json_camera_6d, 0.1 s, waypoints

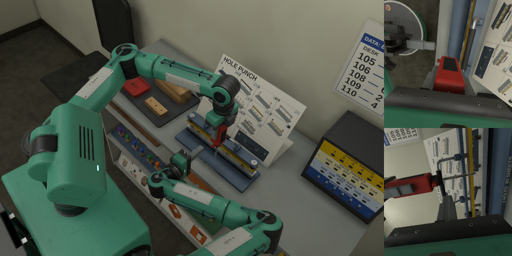R 30 79 1211, 68 -55 48, -4 63 77, 0. L 96 15 1154, -3 63 77, 74 -51 45, 42. Base. Camera 1151, 3 -63 -78
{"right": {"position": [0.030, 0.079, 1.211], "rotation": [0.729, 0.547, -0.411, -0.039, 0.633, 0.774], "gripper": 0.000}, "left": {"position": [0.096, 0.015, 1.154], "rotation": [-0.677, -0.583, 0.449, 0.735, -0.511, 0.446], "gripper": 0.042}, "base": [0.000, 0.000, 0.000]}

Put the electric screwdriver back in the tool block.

{"right": {"position": [0.029, 0.079, 1.211], "rotation": [0.723, 0.551, -0.417, -0.033, 0.631, 0.775], "gripper": 0.000}, "left": {"position": [0.066, 0.007, 1.186], "rotation": [-0.709, -0.559, 0.430, 0.705, -0.535, 0.466], "gripper": 0.032}, "base": [0.000, 0.000, 0.000]}
